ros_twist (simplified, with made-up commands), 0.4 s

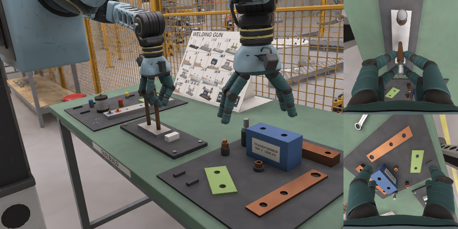R 336 -383 165, 0 0 -100, -85 53 0, 112, tips 19 -66 131, 19 66 131, -19 66 131, -19 -66 131. L 333 -19 115, 1 -1 -100, 100 0 1, 11, tips 19 13 131, 19 -14 131, -19 -9 130, -19 7 131. Base. Camera -129 -778 381, 52 79 -33, 81 -58 -9

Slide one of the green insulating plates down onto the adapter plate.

right_twist: {linear: {x: 0.000, y: 0.000, z: 0.000}, angular: {x: 0.00, y: 0.00, z: 0.00}}
right_gripper: {position: 0.112}
right_thumb: {thumb_x: 0.000, thumb_y: 0.000, thumb_z: 0.000}
right_index: {index_x: 0.000, index_y: 0.000, index_z: 0.000}
right_middle: {middle_x: 0.000, middle_y: 0.000, middle_z: 0.000}
right_ring: {ring_x: 0.000, ring_y: 0.000, ring_z: 0.000}
left_twist: {linear: {x: 0.000, y: 0.000, z: 0.000}, angular: {x: 0.00, y: 0.00, z: 0.00}}
left_gripper: {position: 0.025}
left_thumb: {thumb_x: 0.000, thumb_y: 0.013, thumb_z: 0.000}
left_index: {index_x: 0.000, index_y: -0.010, index_z: 0.000}
left_middle: {middle_x: 0.000, middle_y: -0.021, middle_z: 0.000}
left_ring: {ring_x: 0.000, ring_y: 0.028, ring_z: 0.000}
cmd_vel: {linear: {x: 0.000, y: 0.000}, angular: {z: 0.000}}
